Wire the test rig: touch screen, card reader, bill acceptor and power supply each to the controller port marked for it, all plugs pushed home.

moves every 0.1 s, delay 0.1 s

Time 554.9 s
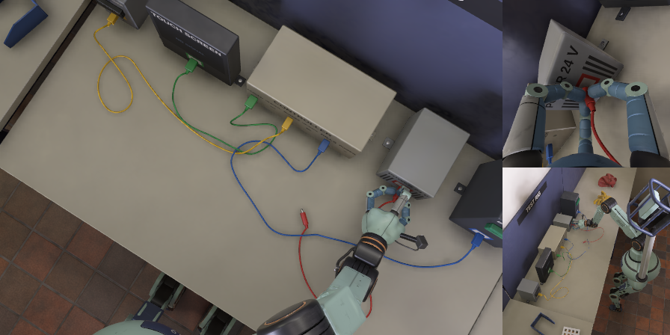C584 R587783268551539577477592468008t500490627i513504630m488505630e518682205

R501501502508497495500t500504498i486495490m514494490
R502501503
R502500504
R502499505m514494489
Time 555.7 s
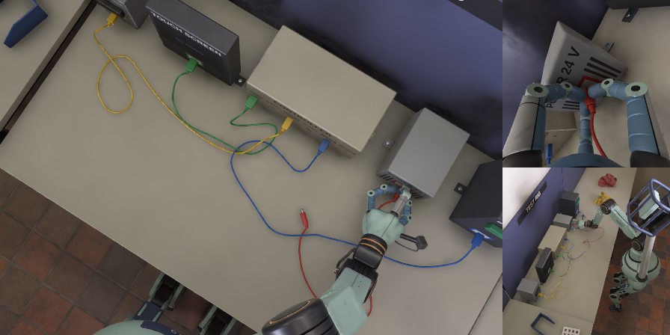C584 R588783270550532581481595474008t500490627i513504630m488506630e520686205

hold
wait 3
R500499501t500507495i481492484m518490484
R500500500t500506496i484493488m515492488
Rt500502499i494497497m506497497
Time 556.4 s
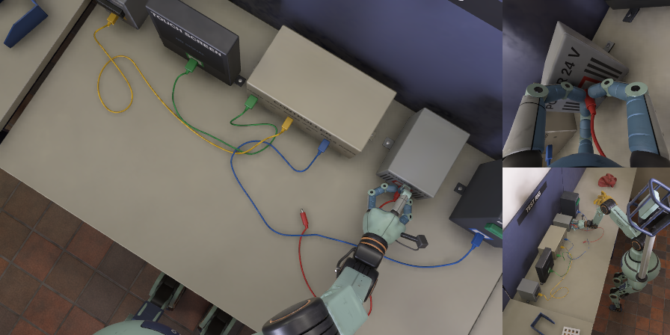C584 R588783270550531581482595475008t500490627i513504630m488506630e520686205

Rt500499500i501500500m499500500
Rt500497500i503502500m497502500
Rt500495500i504503500m496503500
Ri503502500m497502500
R499500500t500496502i502502501m498501501
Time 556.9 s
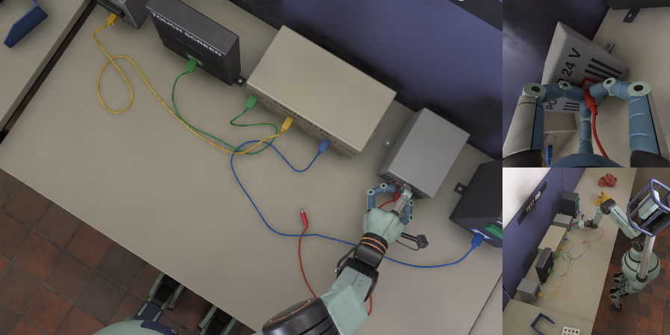C584 R588783270550531581482595474016t500487627i516507630m484508630e520686205

Rt500497502
R499500499501500499500
R497502495506500496500t500498501
R494504490511500494500t500498501m500501500
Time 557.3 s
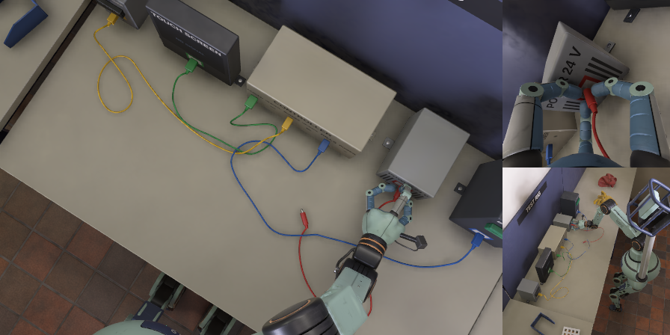C584 R586783268551525582485597480019t500483629i517508631m484508631e521688205

R493504488513500492500t500497502i501502501m499501501
R493503489513499492500t500497502m499502501
R495502493508499495500t500497502i501502501
R498500497503500498500t500498502m499501501
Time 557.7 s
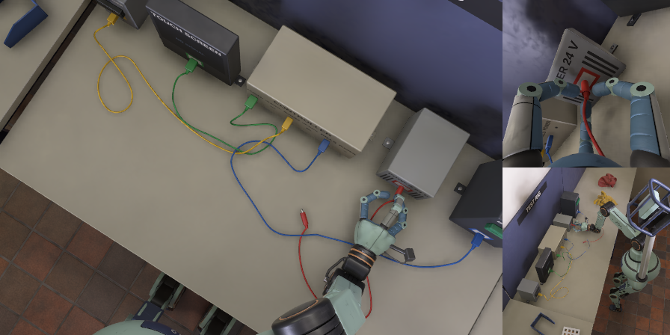C584 R584784265552509585494600494023t500480631i517509632m483510632e525697203

R500499500i501501501
Rt500505501i496498501m504498501
hold
Rt500505500i495498500m504497500
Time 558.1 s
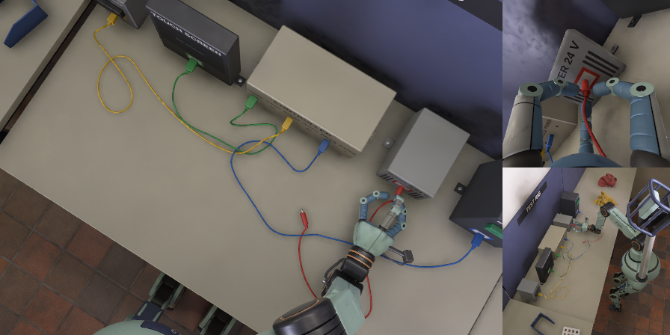C584 R584783265552508585494600494017t500484633i515508633m486509633e525697204

Rt500504500i495498500m505497500
Rt500504500i495497500m505497500
Rt500504500i495497500m505497500
Rt500505500i495497500m505497500
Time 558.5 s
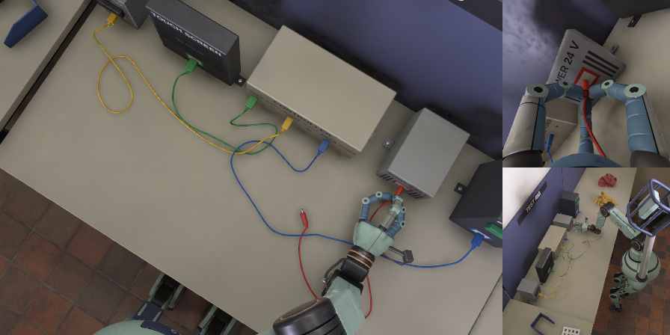C584 R584783265552508585494600494008t500488633i510506633m490506633e525697204

Rt500499500i499499500m505497500
Rt500504497i494496495m505497496
Rt500512491i484490486m515491486
Rt500519486i476486477m522487477
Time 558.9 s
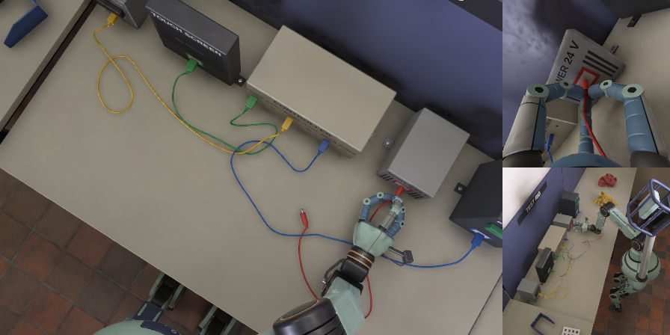C584 R584783265552508585494600494006t500488633i510506634m491505634e525697204

Rt500521484i474485473m525486473
Rt500519485i475485475m524487475
R502501503t500520484i475485474m524486474
R503501505t500520483i474484472m525485472
R504500507
R505500509
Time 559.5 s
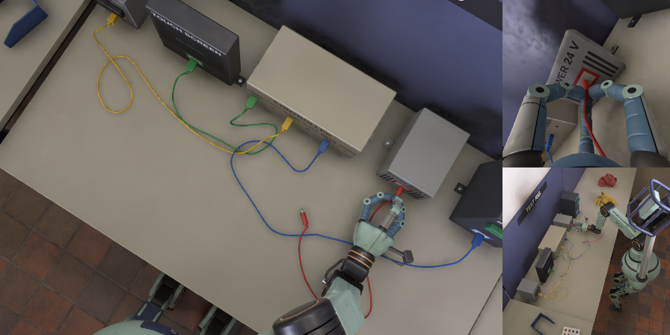C584 R584784265552508585494600495006t500489633i510507634m491505634e525697204

R506500509
R507500510
R507501511
R507501512
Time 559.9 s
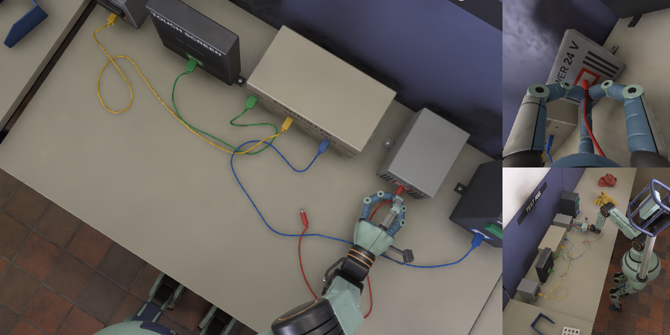C584 R584783265552508585494600495007t500489633i510507634m491506633e525698204

hold
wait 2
R504500506
R501500501500500500500t500520485i474484474m525485474
R500500501t500514489i480488481m518489481
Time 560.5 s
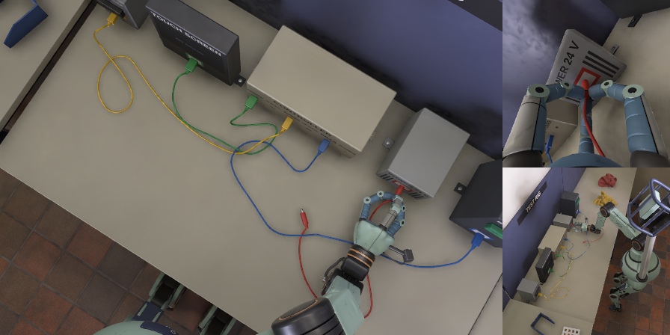C584 R584784265553508585494600495006t500489633i510507634m491505634e525697204

Rt500502496i494496493m504497493
Rt500493499i505502498m494503498
Rt500492500i507503499m492505499
Rt500492501i508504500m491505501
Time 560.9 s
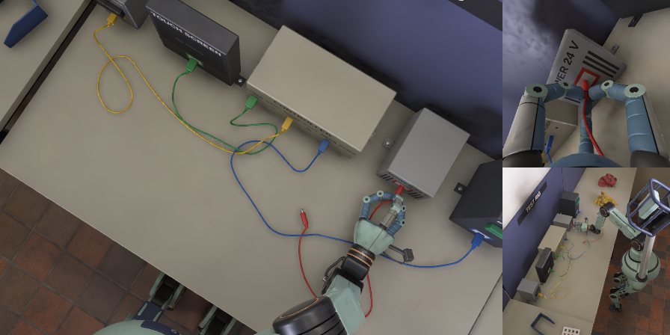C584 R585784266552508585494600495014t500484632i513508632m488507631e525697204

Rt500497501i504502501m495503501
R500500499
R499498499
R497491495i499500500
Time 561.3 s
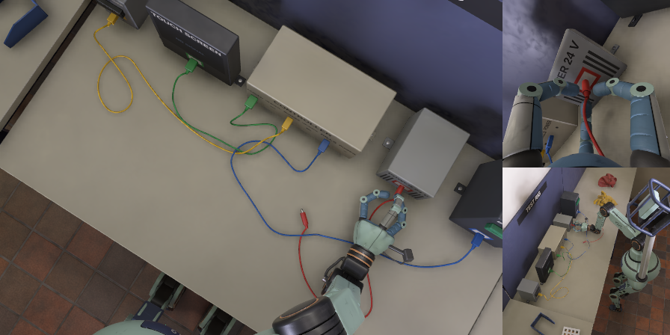C584 R584783265552508585494600495023t500480633i517510633m483510632e525697204

R495481491
R493470487498499501500m501500500
R489463485495498502500
R475471482489495504500
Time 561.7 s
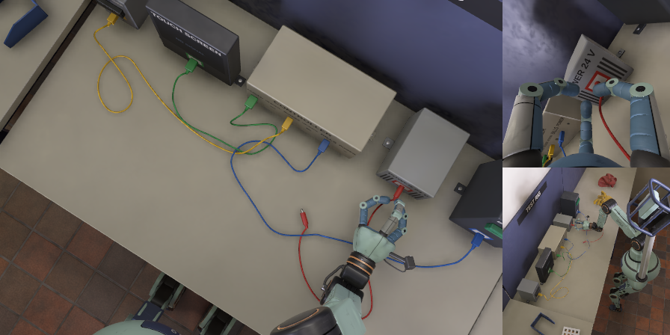C584 R581772260551511585493599491022t500480633i516510632m483510632e522683200

R461485480483492506500t500496500i503502500m497501500
R455497479479491507500
R453503479477490508500t500497500
R453504481476490509500
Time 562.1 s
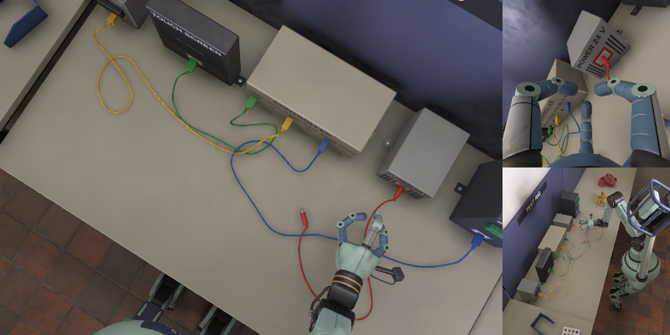C584 R562769251539540583486591462029t500477633i519511632m481511632e512662194

R454505481476490509500i501500500
R453507481476489509500
R454510482477490509500
R459518486479491508500
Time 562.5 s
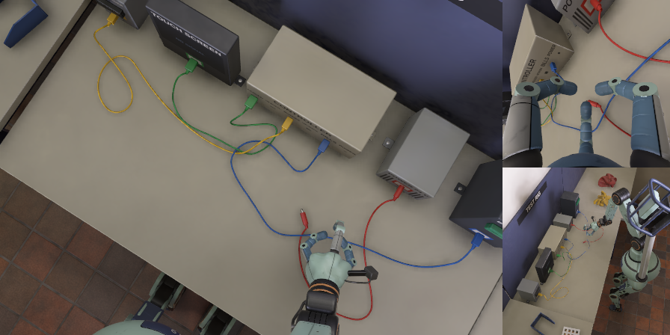C584 R539774241519573566484568429029t500477633i520511633m481511632e499648192

R467526491481492507500
R480529498486494505500
R492525504492497503500
R498516504497499502500
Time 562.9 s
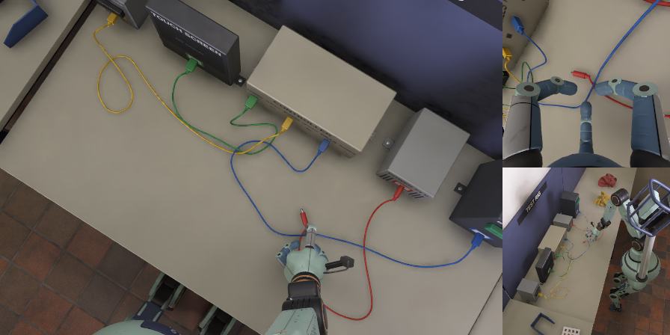C584 R531785240510584553486554417029t500477633i520511633m481511632e499650197

R500507502
hold
hold
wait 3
R500502504499494500500t500501500i499500500
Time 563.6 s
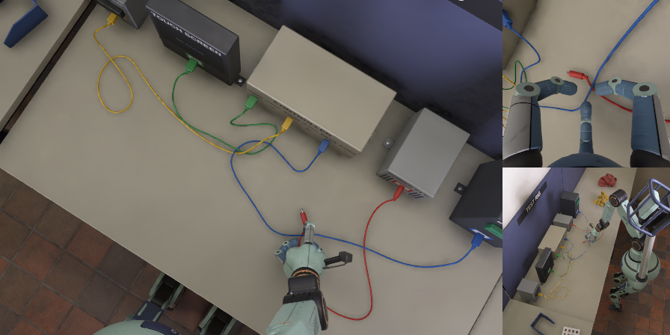C584 R531787240509584553486554417029t500477633i520511633m481511632e500652198

R501503508499488500500
R502504511500485500500t500501500
R502504512501484500500
R501505512500483500500
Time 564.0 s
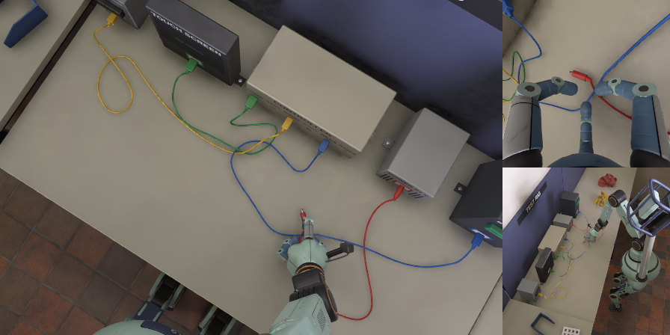C584 R531788244500585553501553415028t500478633i519511633m481511632e502655199

R501505511500483500500
R501507513500486500500
R502510514500489500500i500499500
R500512512500494500500t500502499i497498499m503498499
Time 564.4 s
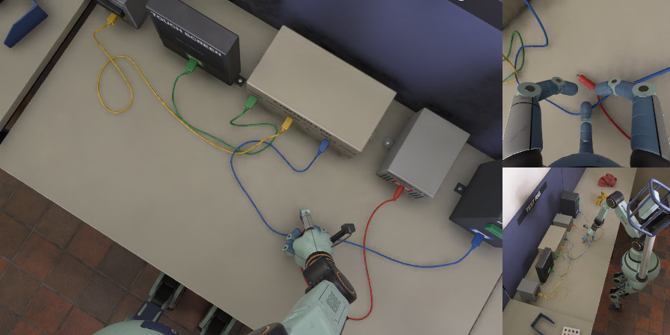C584 R532791250487585551522553418028t500478633i519511632m481511632e506660203

R500513509t500504500i497498500m504498500
R500509505t500502499i498499499m502499499
R500505501t500502501i498499501m502499501
R500504501t500501499i498499499m502500499
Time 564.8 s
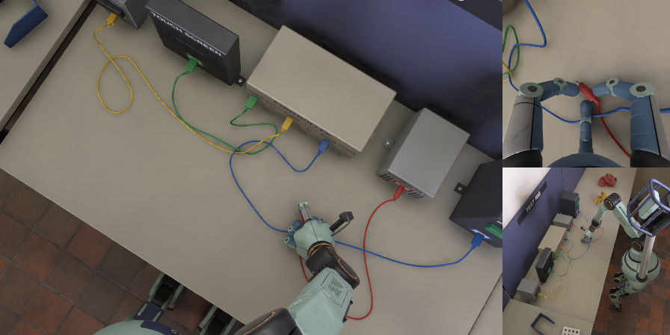C584 R532795252486585551523553418022t500481632i516509632m483508631e507664205

R500503501501500500500t500503499i495498498m505499499
Rt500505497i492496496m508497496
hold
Rt500504498i494497497m507499498
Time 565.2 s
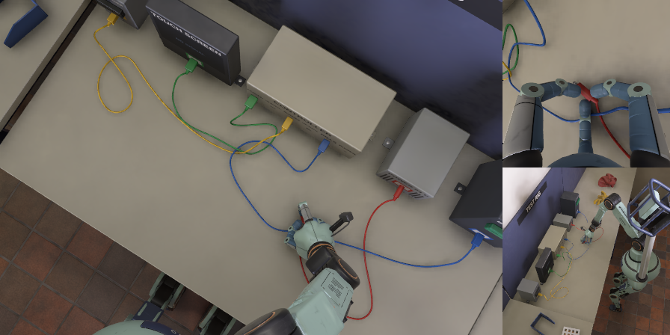C584 R531795252485585551523553418014t500484630i512506630m486505630e507664205

Rm507499498
hold
R500498501t500502500i494498497
R500494501m508499497
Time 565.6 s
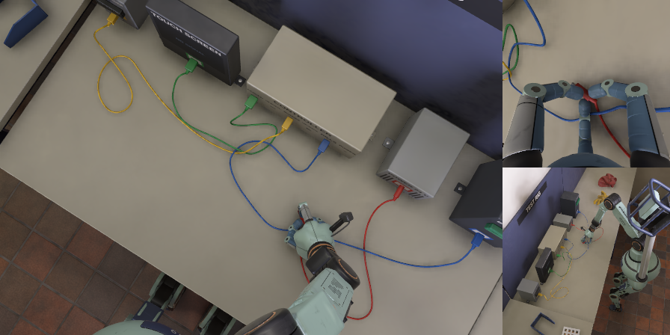C584 R531794252485585551523553418011t500487629i512505631m486505631e507663205

R500488501t500502501i493498497
R500483500t500502500m508498496
R500479500t500502500i492498496m508498496
R500479500t500502499m509497495
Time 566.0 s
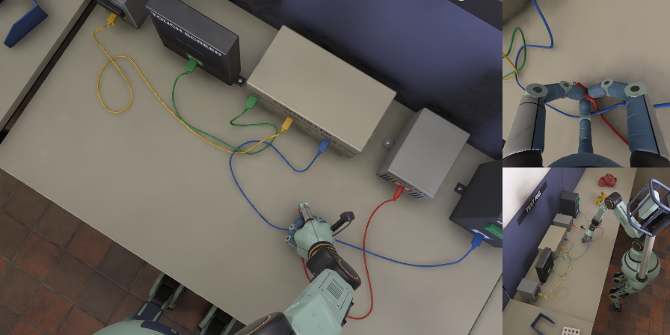C584 R531789253486585551523553419010t500489630i512505631m487505632e504659203

R500486500i491497495
Rt500502500
hold
hold
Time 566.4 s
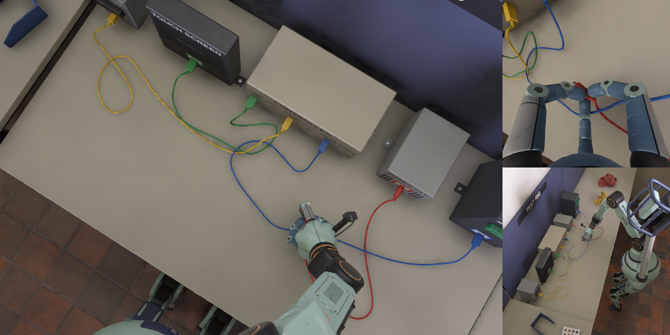C584 R531784253486585551523553419008t500491629i512504632m487505632e502656202

R502502502500506500500i491498495m509497495
R504505505500512500500i492499496
R505506507500514500500m508498496
R507506508500516500500
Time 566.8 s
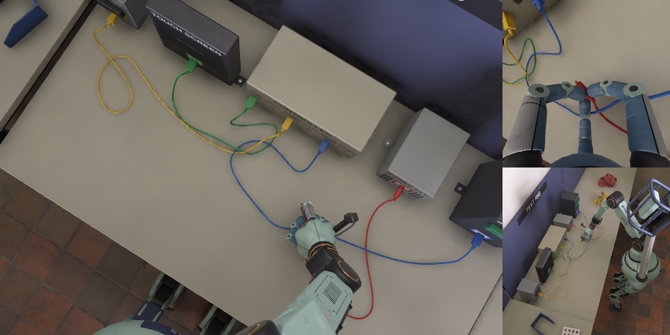C584 R533786254492585553514553417008t500491629i512504632m487505633e502657203

R507506508500517500500t500500501i492499496
R506505508500517500500
R507504508500517499500
R508504508500517499500
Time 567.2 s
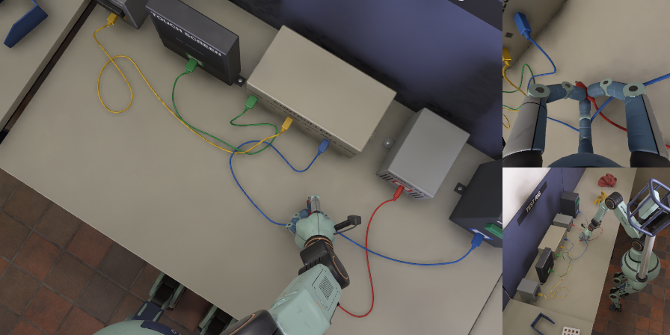C584 R536788258505585553492553416008t500491630i512503632m487505633e500657206

R508503509500517500500
R508502509500517500500
R508502509500517500500
R508502509500517500500
